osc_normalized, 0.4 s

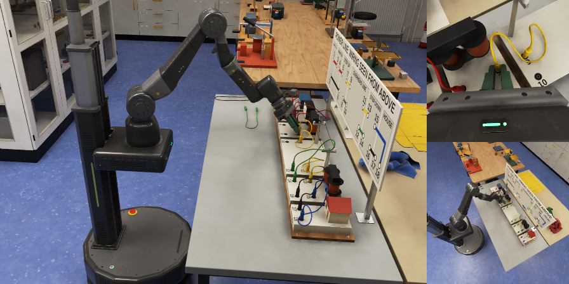R 723 52 69, 61 -28 -74, -41 -91 0, 11. Base. Camera 453 -1514 854, -5 87 -49, 100 7 2

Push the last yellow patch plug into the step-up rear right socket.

[0.004, -0.001, -0.028, 0.000, 0.000, 0.000, 0.99, 0.000, 0.000, 0.000]
